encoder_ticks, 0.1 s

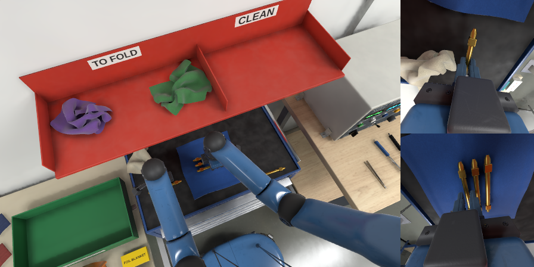R joints -26 25 76 0 -101 -62, 533 7 32, 0 0 -100, 100 -3 0, 15. L joints 1 14 93 0 -107 -91, 517 223 32, 0 0 -100, -100 1 0, 10. Torso joints 841. Base. Camera 238 157 991, 42 -14 -90, -37 -93 -2
1751,2330,2916,2049,898,1338,15,2060,2203,3105,2049,836,1008,10,841,0,0,2048

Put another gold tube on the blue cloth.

1753,2338,2904,2050,902,1337,55,2060,2202,3111,2049,831,1008,0,841,0,0,2048
